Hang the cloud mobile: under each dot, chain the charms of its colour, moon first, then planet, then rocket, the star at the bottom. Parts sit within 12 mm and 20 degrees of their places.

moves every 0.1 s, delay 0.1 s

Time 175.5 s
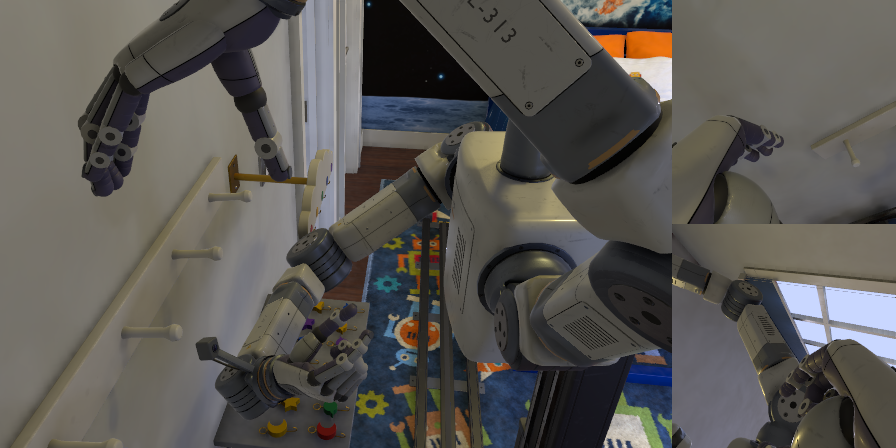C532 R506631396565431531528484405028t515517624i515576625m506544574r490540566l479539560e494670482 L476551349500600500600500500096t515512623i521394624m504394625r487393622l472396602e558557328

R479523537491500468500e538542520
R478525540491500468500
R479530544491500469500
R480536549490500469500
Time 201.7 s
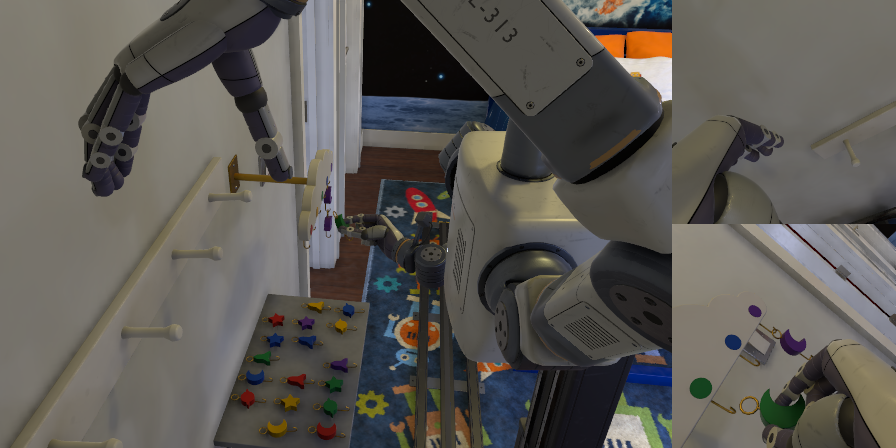C532 R505684539401499513513500599007t515532625i515562625m507545563r490543556l478542551e625669527 L476551349500600500600500500096t515512623i521394624m504394625r487393622l472396602e558557328

hold
hold
R490499501499500501500e491509504
R481499503498500501500
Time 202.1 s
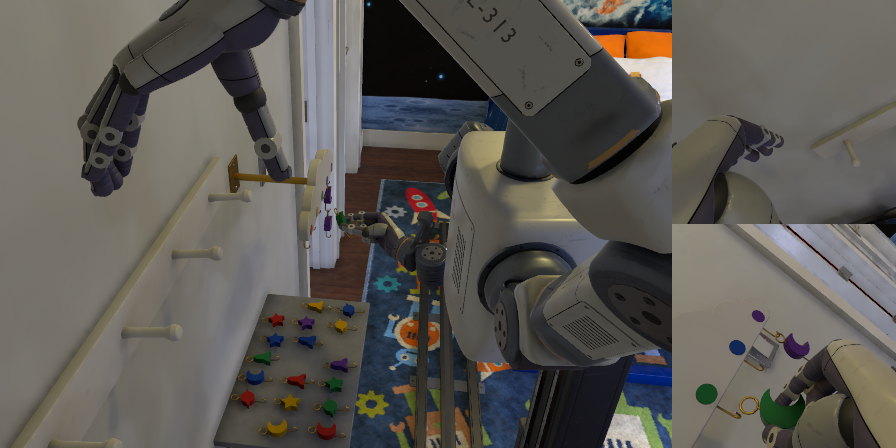C532 R505683539401496513513500599007t515532625i515562625m507545563r490543556l478542551e625669527 L476551349500600500600500500096t515512623i521394624m504394625r487393622l472396602e558557328

R477499503
R481500503
R487501502
R492502501500500501500
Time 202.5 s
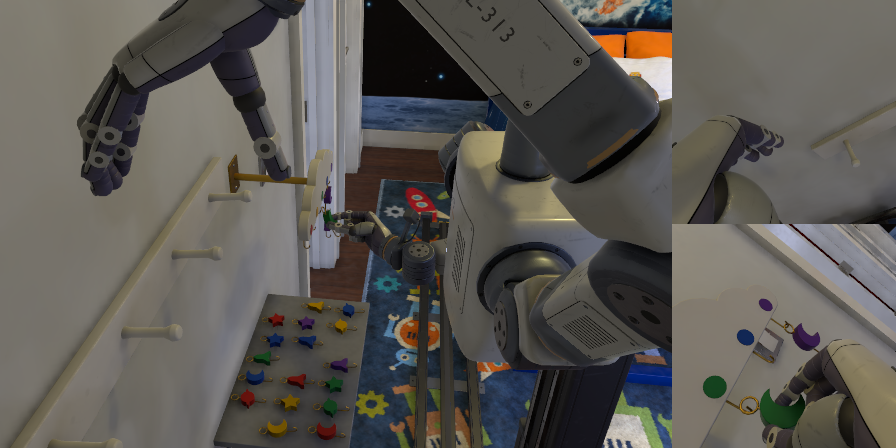C532 R497682540401496513513502599007t515532625i515562625m507545563r490543556l478542551e620675528 L476551349500600500600500500096t515512623i521394624m504394625r487393622l472396602e558557328

R495506501500500506500
R495509501501500512500
R493511501502500516500
R492510501503500517500
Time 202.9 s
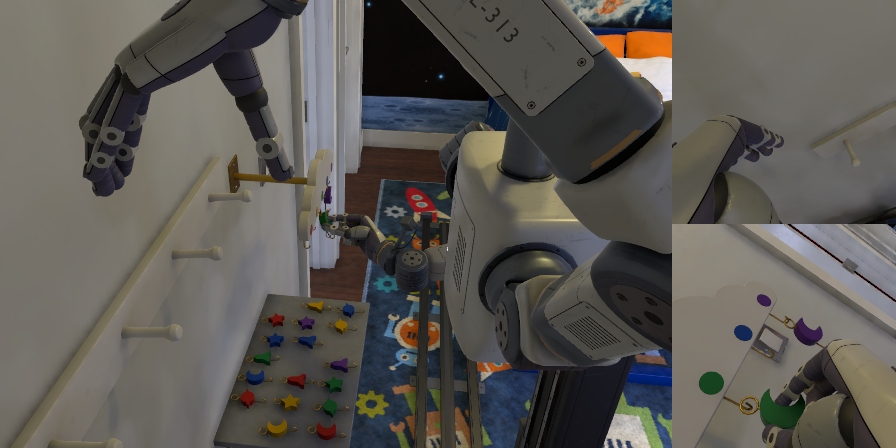C532 R495684541402486513513503599007t515532625i515562625m507545563r490543556l478542551e616679527 L477551349500600500600500500096t515512623i521394624m504394625r487393622l472396602e558557328

R493509501503500517500
R494507500502500516500
R497504500501500511500
hold
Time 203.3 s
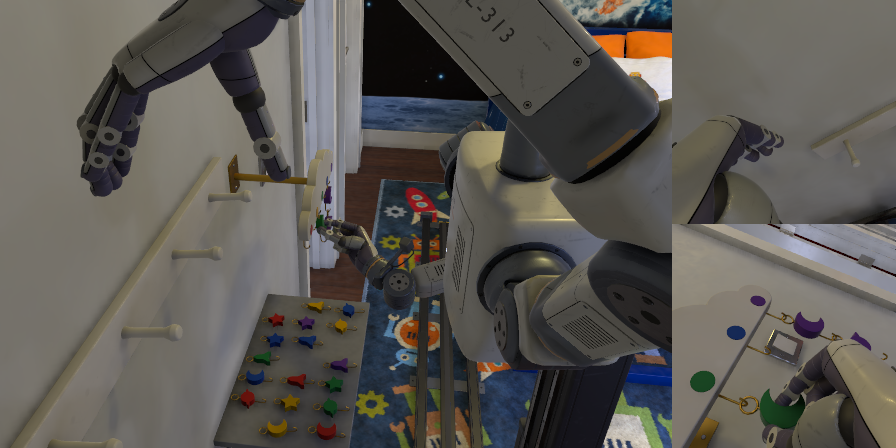C532 R493687541408464512512502599007t515532625i515562625m507545563r490543556l478542551e609685526 L476551349500600500600500500096t515512623i521394624m504394625r487393622l472396602e558557328

R500500500
hold
hold
R501500500t501506498i501494498
Rt499500500i500499500
